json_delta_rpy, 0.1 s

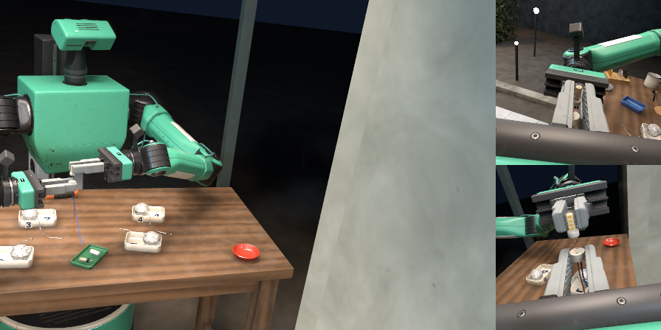R 651 -223 232, 5 100 0, 100 -5 0, 17. L 651 -210 276, -2 -100 -1, -100 2 0, 11. Base. Camera 1777 -628 787, -72 60 -36, 59 79 15

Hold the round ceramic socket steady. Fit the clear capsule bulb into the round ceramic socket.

{"right": {"position": {"x": 0.0, "y": 0.4, "z": 0.5}, "grip": 0.08}, "left": {"position": {"x": 0.1, "y": 0.4, "z": 0.3}, "grip": 0.06}}
